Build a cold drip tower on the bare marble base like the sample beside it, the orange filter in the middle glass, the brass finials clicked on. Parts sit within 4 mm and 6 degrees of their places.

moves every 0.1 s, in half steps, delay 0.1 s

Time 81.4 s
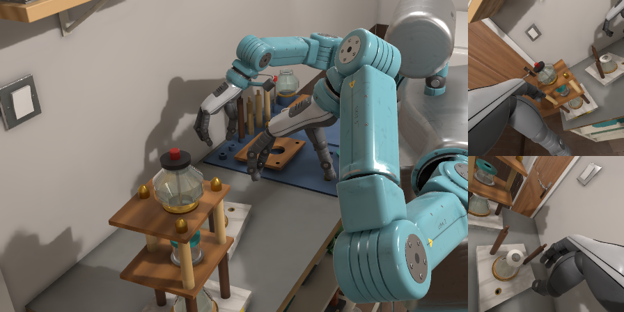C530 R477658561498600497406497466036t515522624i524573626m506572625e553630621 L512616443500600500599500484096t515512623i521394624m504394625e534611381

R511500608502500499500
R512502609
R514502608
R514500608
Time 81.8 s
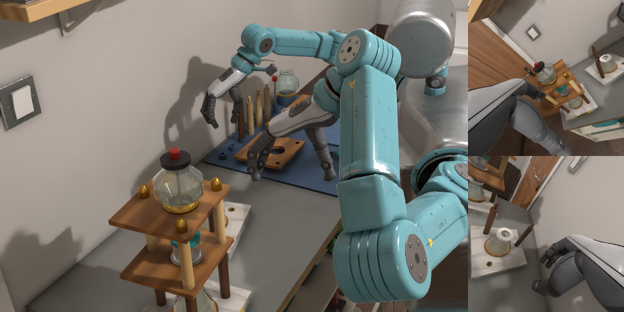C530 R479658581498600498406498466036t515522624i524573626m506572625e562631626 L512616443500600500599500484096t515512623i521394624m504394625e534611381

R513500607502500499500e544494518
R513498607
R513498607502500499500
R514500608
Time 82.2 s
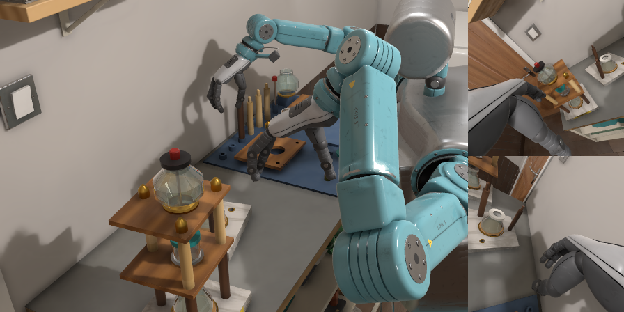C530 R482658604499600498406498466036t515522624i524573626m506572625e572630630 L512616443500600500599500484096t515512623i521394624m504394625e534611381

R514502608
R513500607502502499500
R513500607
R512502605502500499500
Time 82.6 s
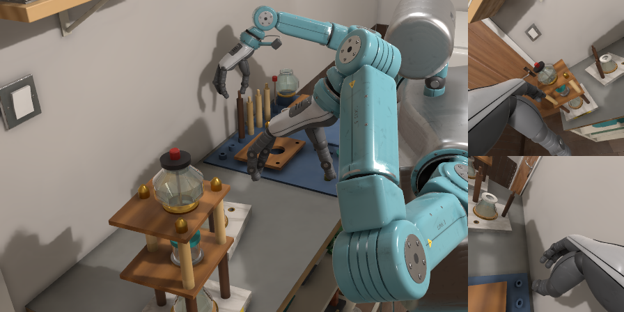C530 R485658630499600499406499466036t515522624i524573626m506572625e575630631 L512616443500600500599500484096t515512623i521394624m504394625e534611381

R510510599
R510518587e479492492
R506526557
R502530527
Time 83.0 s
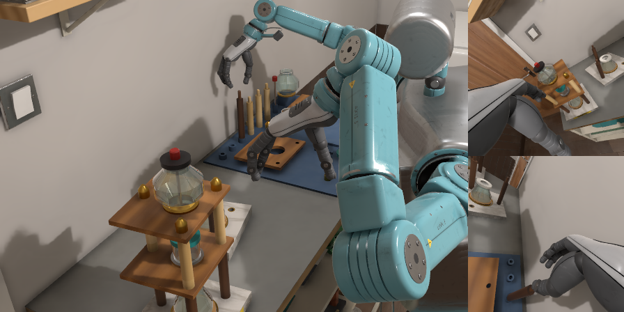C530 R488661650500600499406499466036t515522624i524573626m506572625e570630630 L512616443500600500599500484096t515512623i521394624m504394625e534611381

R500522507
hold
R501500502502500499500
hold
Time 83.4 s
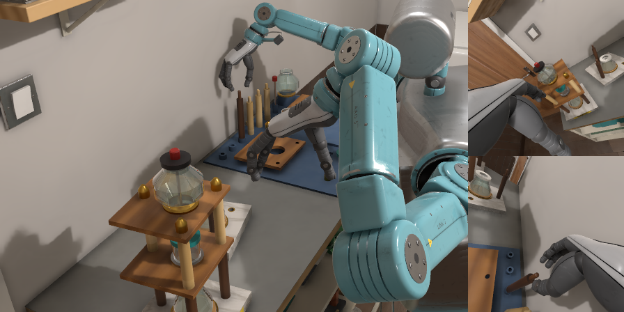C530 R488665652500600499406500466036t515522624i524573626m506572625e570631630 L512616443500600500599500484096t515512623i521394624m504394625e534611381

hold
R499518498
R499538498501500502500t500504500i500495500m500497500
R498552501t500506500i500493500m500495500
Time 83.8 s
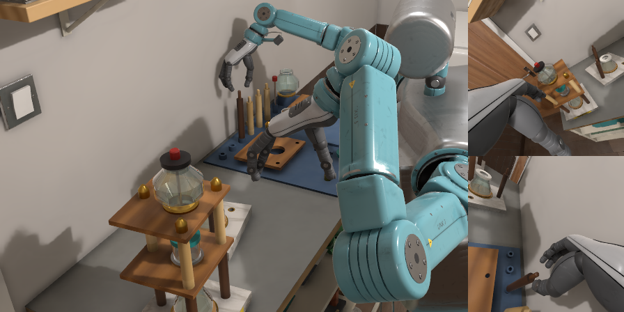C530 R488666652500600500406500466036t515522624i524573626m506572625e570631630 L512616443500600500599500484096t515512623i521394624m504394625e534611381

R498554501i500493500m500495500
R500546500t500505500i500493499m500495500
R500532500t500505500i500493499m500495500
R500516500i500493500m500495500
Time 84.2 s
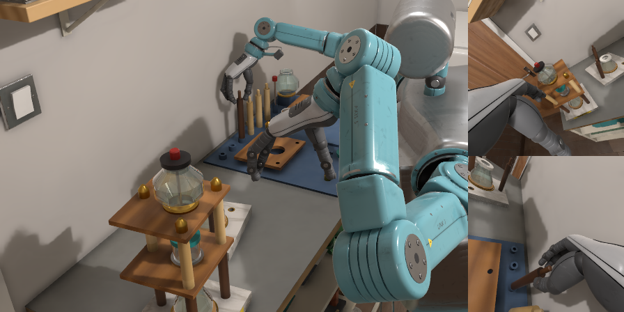C530 R488677652500600500406500466022t515528625i524564626m506566625e572636630 L512616443500600500599500484096t515512623i521394624m504394625e534611381

Rt500504500i500495500m500495500
Rt500499500i500501500m500495500
Rm500495500
Rt501506499i499496499m500498499
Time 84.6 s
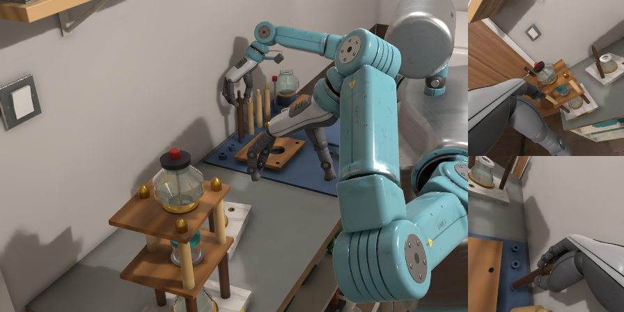C530 R488679652499600500406499466016t515529625i524561626m506561626e572636630 L512616443500600500599500484096t515512623i521394624m504394625e534611381

Rt501516496i499491498m500496498
Rt501517495m500496497
Rt502517494i498490497m499494497
R500498500t503518494i497489496
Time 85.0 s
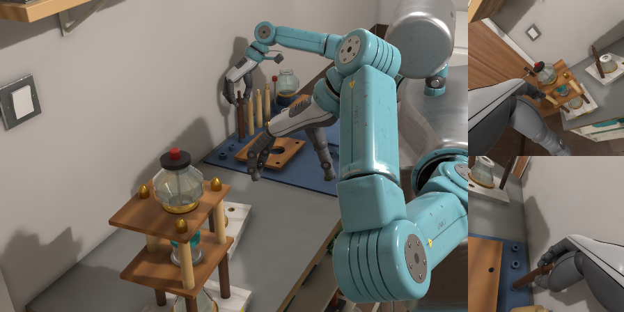C530 R488679652499600500406500466013t514532624i525560626m507560625e572636630 L512616443500600500599500484096t515512623i521394624m504394625e534611381

R500484500m499493497
R500466500
R499452491t503518494i498488496
R498446478t503519494
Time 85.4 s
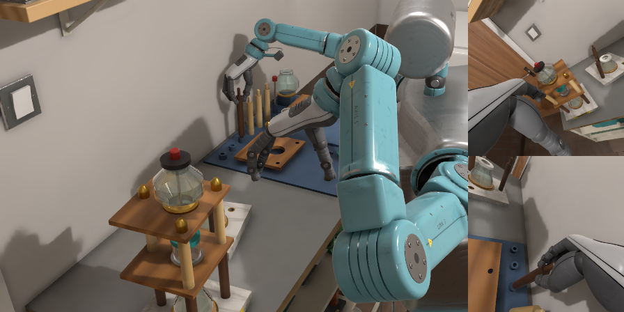C530 R488675652499600500406499466012t514532624i524560626m506559625e572635630 L512616443500600500599500484096t515512623i521394624m504394625e534611381

R497456448
R494472417m500493497
R493486399t503521493i497487495e526492508
R493492395t503523491i497485494m500491496
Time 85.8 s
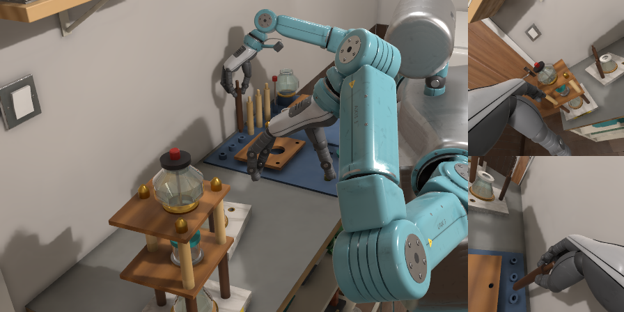C530 R487666642500600501406500466012t514533624i525560626m506559625e575633631 L513616443500600500599500484096t515512623i521394624m504394625e534611381

R493496395
R493498395
R493496395
R493496395
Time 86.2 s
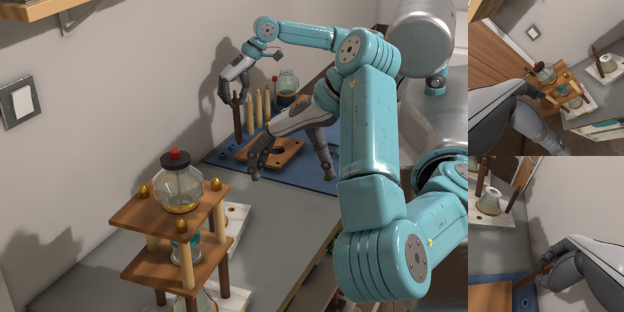C530 R485665619500600501406500466011t514533624i525559626m506559625e577632632 L512616443500600500599500484096t515512623i521394624m504394625e534611381

R491496396
R491496396
R494496396e458494485
R494496396e455492483
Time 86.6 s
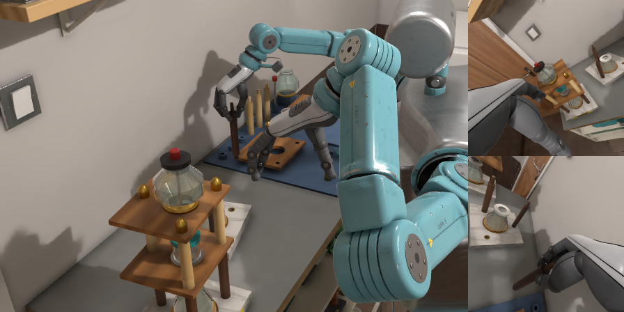C530 R484664597499600501406500466011t514533624i525559626m506559625e572633630 L512616443500600500599500484096t515512623i521394624m504394625e534611381

R493496395e450496479
R493498395t505522492m500492496e444498473
R494496396
R492498397
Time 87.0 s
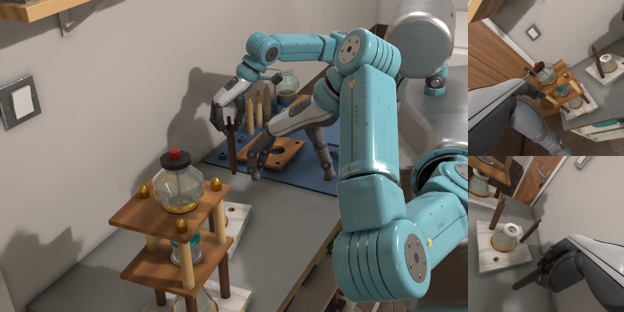C530 R482663571499600500406500466011t514533624i525559626m506559625e558631624 L512616443500600500599500484096t515512623i521394624m504394625e534611381

R493506404
R494516417
R497526448
R498530478
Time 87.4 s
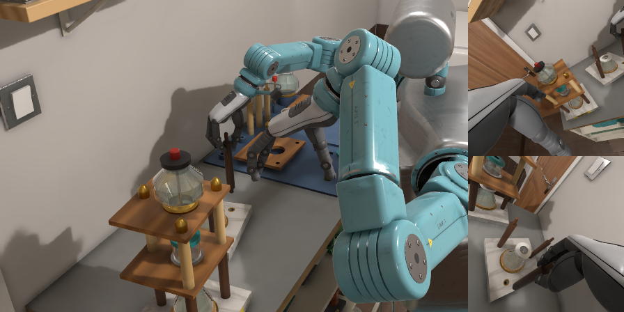C530 R481665552499600500406500466011t515533624i525559626m506559625e547633617 L512616443500600500599500484096t515512623i521394624m504394625e534611381

R500520496
hold
R500500500
hold
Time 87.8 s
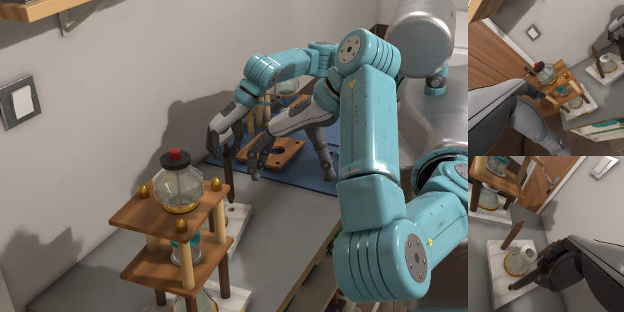C530 R480669551499600500406499466011t515533624i525559626m506559625e547634616 L512616443500600500599500484096t515512623i521394624m504394625e534611381

Ri496484494m499492497
R502504503497500502500
R505506504495500503500
R504510502
R502512499497500499500
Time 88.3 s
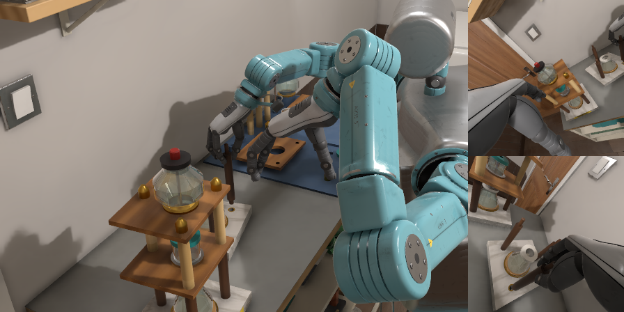C530 R481670551498600498406497466011t515533624i525560626m506559625e549636618 L513616443500600500599500484096t515512623i521394624m504394625e534611381

R500516500497500499500
R500516500
R500516500
R500514500
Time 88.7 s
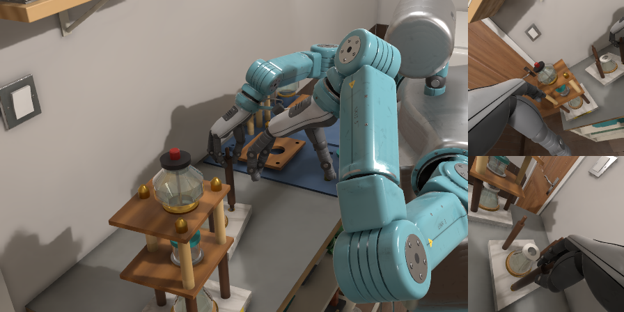C530 R481673551498600497406497466011t515533624i525560626m506559625e549637618 L512616443500600500599500484096t515512623i521394624m504394625e534611381

R500516500
R500516500e501500502
R500514500
R500512500
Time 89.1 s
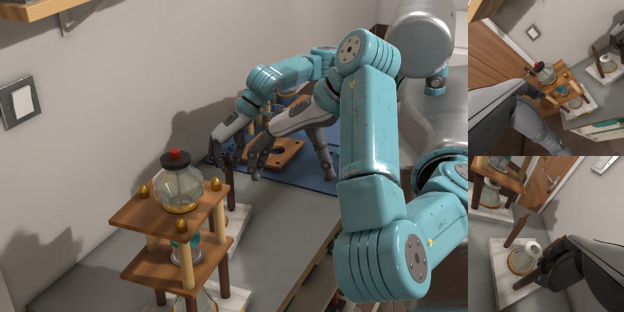C530 R481676551498600497406497466011t515533624i525560626m506559625e550638618 L512616443500600500599500484096t515512623i521394624m504394625e534611381

R500508500
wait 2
Rt502512497i498491497m500497499
Rt501500500i500499500m500499500
Rt500499500i500501500m500501500
Rt500499500i500502500m500502500
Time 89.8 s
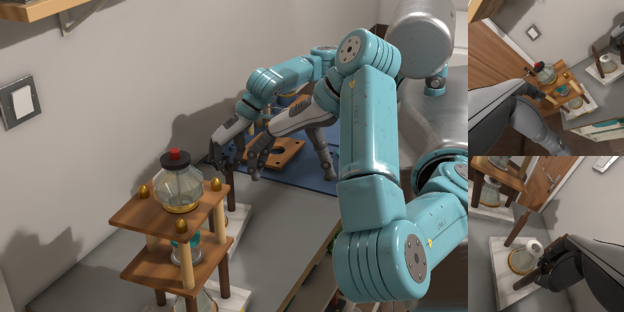C530 R481678551498600497406497466015t515530625i525561626m506560625e550638618 L513616443500600500599500484096t515512623i521394624m504394625e534611381

Rt500499500i500502500m500503500
Rt500498500i500503500m500503500
Rt500492499i499509499m500508500
Rt500494500i499508499
Ri499505500
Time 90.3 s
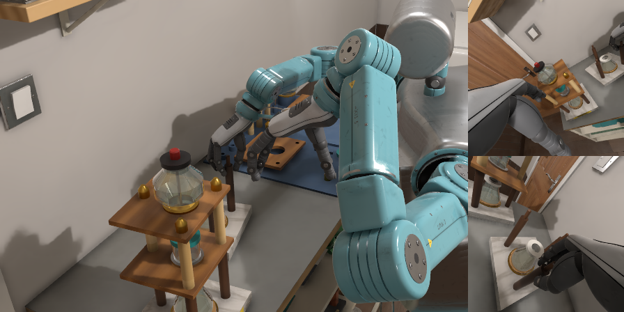C530 R481678551498600497406497466025t515526624i525567626m506566625e550638618 L512616443500600500599500484096t515512623i521394624m504394625e534611381

Rt500499500m501502500
R500490500
R500470500t501501500
R500448500
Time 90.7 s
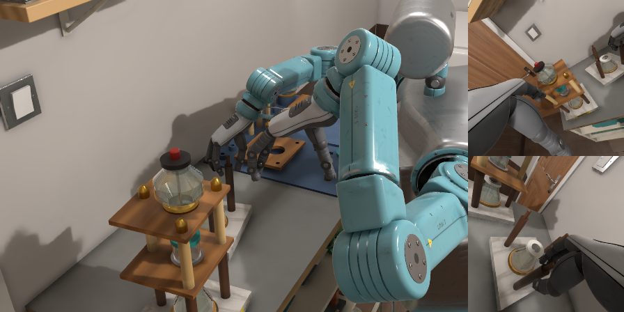C530 R481676551498600497406497466030t515524624i524570626m507569625e550637618 L512616443500600500599500484096t515512623i521394624m504394625e534611381

R500434500
R505438516500506500500t500495500i500505499m500506500
R511456545502514499500t500489500i500510499m500511500
R517486574502522499500t500484500i500515500m500516500
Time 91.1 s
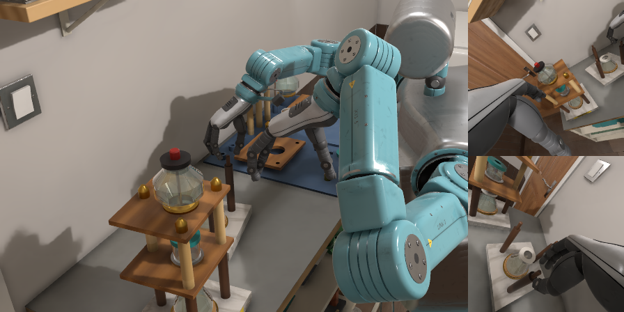C530 R482664553498600497405497469035t515522624i524572625m507572625e551632619 L512616443500600500599500484096t515512623i521394624m504394625e534611381

R522518592500528500500t500482500i500517500m500517500
R525540599502530499500t500481500i500518500m500518500e575506543
R524546602502530499500t500486500i500513500m500513500
R523546600501530497500
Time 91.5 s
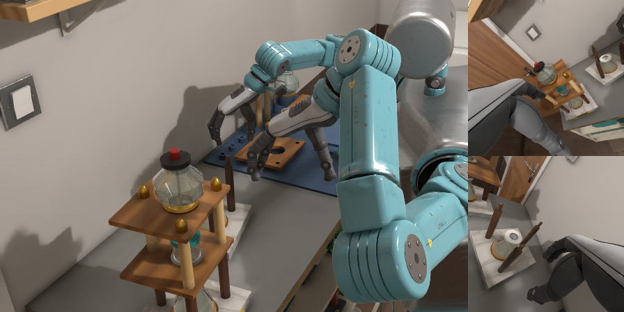C530 R486667570498600498401498486072t515504625i524590626m507590625e562633626 L512616443500600500599500484096t515512623i521394624m504394625e534611381

R525546599501532497500
R523546600502532499500
R523544600502530499500
R523544600502530499500
